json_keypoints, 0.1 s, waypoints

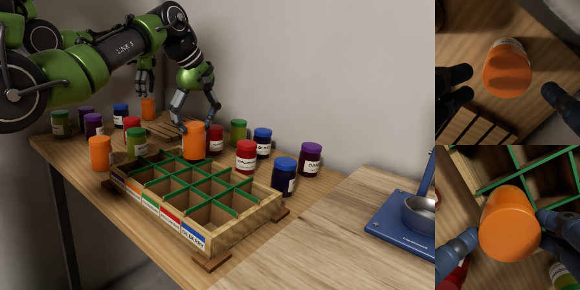R 434 -181 154, 0 0 -100, -94 34 0, 47, tips 0 -31 144, 12 32 146, -12 33 147. L 632 337 120, 0 1 -100, 84 54 0, 61, tips 0 40 145, 12 -39 146, -12 -38 147. Base. Camera -22 -689 380, 67 63 -38, 70 -71 5
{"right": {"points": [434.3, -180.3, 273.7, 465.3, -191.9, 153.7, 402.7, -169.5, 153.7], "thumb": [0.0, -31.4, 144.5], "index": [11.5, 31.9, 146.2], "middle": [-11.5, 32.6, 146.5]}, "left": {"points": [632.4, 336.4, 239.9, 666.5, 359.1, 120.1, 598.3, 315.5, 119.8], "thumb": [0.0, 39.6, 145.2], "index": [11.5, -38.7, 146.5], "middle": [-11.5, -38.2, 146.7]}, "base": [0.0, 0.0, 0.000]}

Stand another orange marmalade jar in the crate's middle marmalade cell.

{"right": {"points": [435.0, -180.1, 267.8, 460.1, -188.9, 147.9, 410.8, -171.8, 147.7], "thumb": [0.0, -4.4, 135.5], "index": [11.5, 7.8, 139.2], "middle": [-11.5, 7.6, 139.6]}, "left": {"points": [634.2, 335.1, 229.4, 668.8, 358.1, 109.5, 599.6, 313.9, 109.2], "thumb": [0.0, 40.1, 145.2], "index": [11.5, -39.5, 146.5], "middle": [-11.5, -38.9, 146.7]}, "base": [0.3, 0.8, 0.000]}
